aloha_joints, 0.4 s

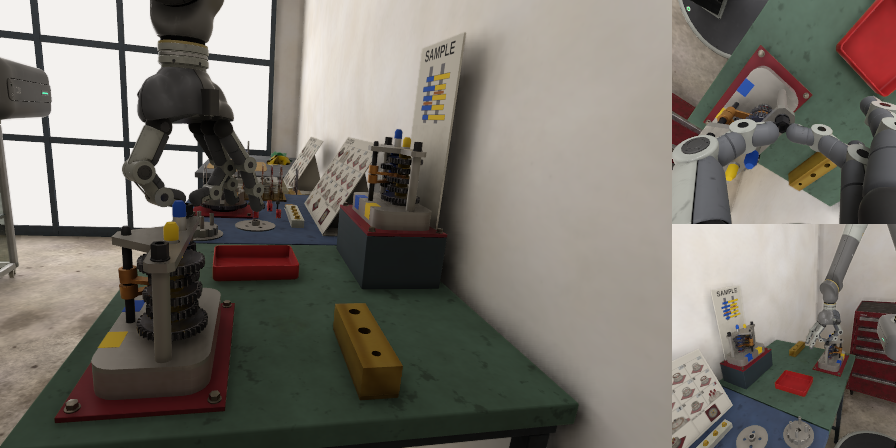R joints 25 19 1 140 -5 23 -60, 375 -137 174, 2 0 -100, 87 49 2, 7, tips 0 -18 158, 30 95 176, 0 13 160, -30 96 175. Torso joints 886. Base. Camera 356 -711 300, 37 89 -25, 93 -37 8
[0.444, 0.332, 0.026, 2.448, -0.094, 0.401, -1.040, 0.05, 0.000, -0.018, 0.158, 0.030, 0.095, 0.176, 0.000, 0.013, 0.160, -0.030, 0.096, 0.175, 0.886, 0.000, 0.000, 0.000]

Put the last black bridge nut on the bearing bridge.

[0.222, 0.339, -0.207, 2.458, 0.119, 0.392, -0.335, 0.00, 0.000, -0.010, 0.154, 0.030, 0.096, 0.176, 0.000, 0.001, 0.154, -0.030, 0.096, 0.176, 0.886, 0.000, 0.000, 0.000]
